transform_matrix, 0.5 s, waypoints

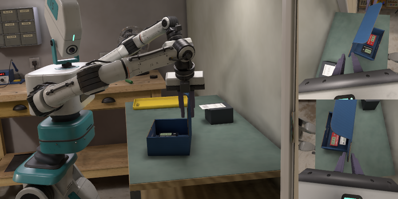R 571 -201 176, 0 40 -92, 100 -2 0, 22. L 566 133 254, 28 -38 -88, -86 -51 -5, 25. Base. Camera 625 -1552 548, -14 96 -23, 99 12 -7
right matrix: 0.019 1.000 0.005 0.571 0.915 -0.019 0.402 -0.201 0.402 -0.003 -0.916 0.176; gripper: 0.022
left matrix: 0.429 -0.858 0.281 0.566 -0.772 -0.510 -0.378 0.133 0.468 -0.055 -0.882 0.254; gripper: 0.025
base: 0.000 0.000 0.000

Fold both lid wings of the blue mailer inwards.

right matrix: 0.010 1.000 0.001 0.571 0.928 -0.010 0.373 -0.205 0.373 -0.003 -0.928 0.175
left matrix: -0.001 -1.000 -0.002 0.576 -0.927 0.001 -0.376 0.132 0.376 0.001 -0.927 0.219; gripper: 0.030
